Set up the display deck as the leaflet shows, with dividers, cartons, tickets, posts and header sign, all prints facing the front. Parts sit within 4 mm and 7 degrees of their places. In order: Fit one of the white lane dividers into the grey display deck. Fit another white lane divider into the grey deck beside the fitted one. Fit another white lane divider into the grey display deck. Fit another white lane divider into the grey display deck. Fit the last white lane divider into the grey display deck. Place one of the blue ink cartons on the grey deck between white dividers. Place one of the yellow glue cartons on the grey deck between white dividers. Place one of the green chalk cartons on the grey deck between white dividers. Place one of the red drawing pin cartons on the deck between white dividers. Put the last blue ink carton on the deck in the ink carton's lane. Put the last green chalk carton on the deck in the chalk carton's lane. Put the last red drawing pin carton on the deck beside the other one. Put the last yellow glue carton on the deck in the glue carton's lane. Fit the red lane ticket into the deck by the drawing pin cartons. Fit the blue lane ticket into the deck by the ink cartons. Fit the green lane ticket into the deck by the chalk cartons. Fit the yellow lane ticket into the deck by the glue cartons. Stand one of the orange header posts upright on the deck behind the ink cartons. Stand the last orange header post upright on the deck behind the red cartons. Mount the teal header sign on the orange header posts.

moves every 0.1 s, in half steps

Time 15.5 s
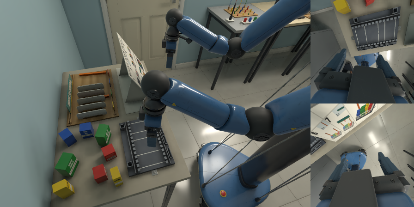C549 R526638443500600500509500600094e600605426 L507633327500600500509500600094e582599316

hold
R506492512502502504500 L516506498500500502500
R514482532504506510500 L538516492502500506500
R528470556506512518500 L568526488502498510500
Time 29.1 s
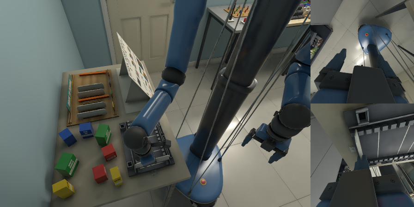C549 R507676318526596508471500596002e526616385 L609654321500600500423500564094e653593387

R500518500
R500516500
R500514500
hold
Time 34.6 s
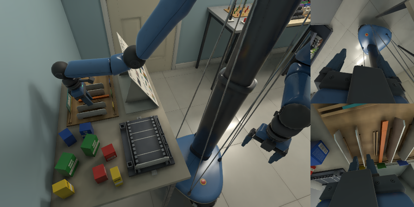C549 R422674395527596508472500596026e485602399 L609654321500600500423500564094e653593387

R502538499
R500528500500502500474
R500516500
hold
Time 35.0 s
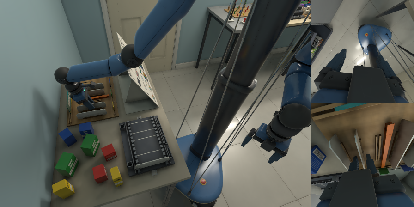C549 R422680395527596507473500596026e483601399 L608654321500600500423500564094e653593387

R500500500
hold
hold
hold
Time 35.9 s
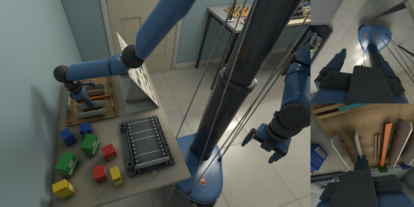C549 R422676395526596508472500596002e484602399 L608654321500600500423500564094e653593387

R496430473492462503500
R497426456489442502500
R501430441489428502500
R510444433489422505500
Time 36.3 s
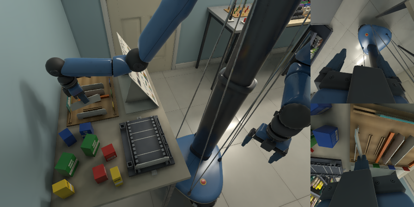C549 R422660386520597510435505576002e488604395 L609654321500600500423500564094e653593387

R519456429490420507500
R533470424493418507500
R546482422494420509500
R561492422492420510500
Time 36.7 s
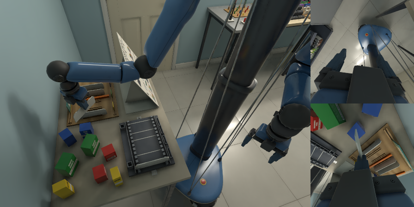C549 R428653369506599513403503523002e499609390 L608654321500600500423500564094e653594387

R570500425495420511500
R579506434496422512500
R584508442496422512500
R588510452498420511500
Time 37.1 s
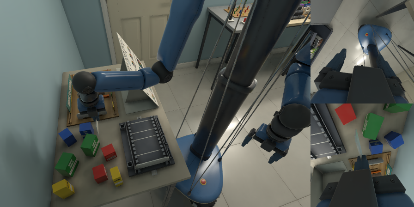C549 R446654354490599509407494463002e517615392 L609654321500600500423500564094e653594387

R592512461500420510500
R597514465502420511500
R598518467505422511500
R599524464506424508500
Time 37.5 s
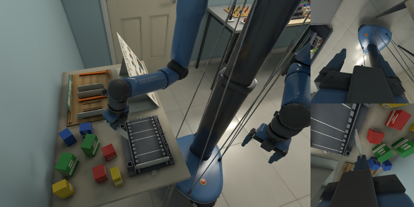C549 R467657346478598501447489416002e534618402 L609654321500600500423500564094e653594387

R599530461507424507500
R598536460509428506500
R596538459511432505500
R582536464511444505500
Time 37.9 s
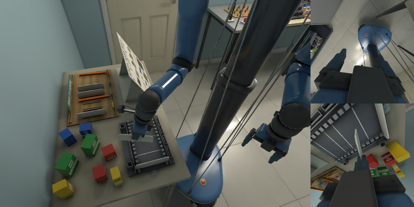C549 R489664337474596494501494400002e539618412 L609654321500600500423500564094e653594387

R565532470507456503500
R543524478506470501500
R527518486504482499500
R516516491502490499500
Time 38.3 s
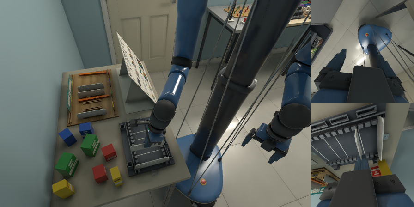C549 R500670333473596493526500403002e538618414 L609654321500600500423500564094e653593387

R510516493500494500500
R505518497500496500500
R502518499
R500512500
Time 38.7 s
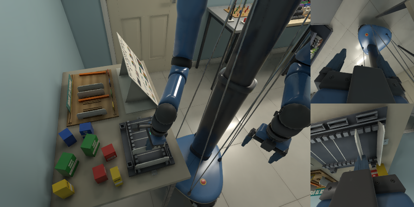C549 R502674332474596492529500404002e538618414 L609654321500600500423500564094e653593387

hold
hold
R500500500
hold
hold
R500500500
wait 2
R499506503
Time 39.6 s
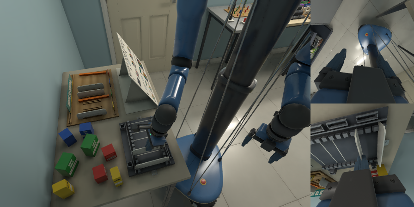C549 R502675332474596492529500404002e538618414 L609654321500600500423500564094e653593387

R499514503
R498518501
R500518500
R500516500
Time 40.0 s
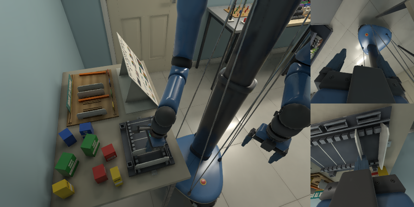C549 R501678332474596492529500404002e538618414 L609654321500600500423500564094e653593387

R500514500
R500508500
R501504502502500499500
hold
hold
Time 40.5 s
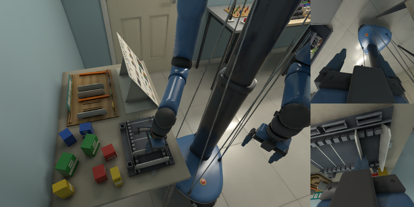C549 R501680332473596492529500404002e538618414 L609654321500600500423500564094e653593387

R501504502502500499524
hold
hold
hold
hold
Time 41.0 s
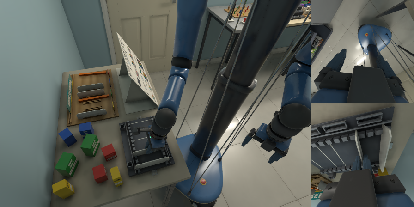C549 R501680332474596492529500404019e538618414 L609654321500600500423500564094e653594387

hold
hold
hold
R500492500
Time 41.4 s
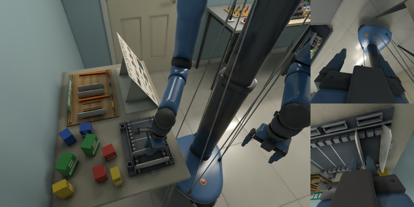C549 R501680332474596493529501404026e538618413 L609654321500600500423500564094e653594387

R500482500
R500474500
R500468500
R500470500
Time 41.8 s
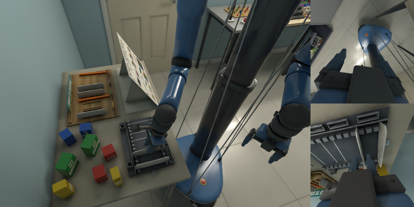C549 R501674332474596492529500404026e538618414 L609654321500600500423500564094e653593387

R500474500
R496480501500504500500
R491486501499510498500
R485488503501518497500
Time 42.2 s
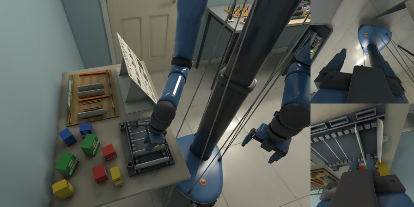C549 R500670332474596494524500403026e538618413 L609654321500600500423500564094e653593387

R480488506502528496500
R468486510504542495500
R450484515504560495500
R434480521504574495500
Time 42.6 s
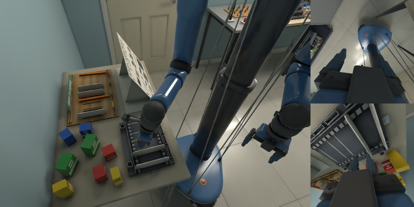C549 R491667335478597505486502401026e536618407 L609654321500600500423500564094e653593387

R427480528505580497500
R422482531504582499500
R418482536501582502500
R414484541502580503500
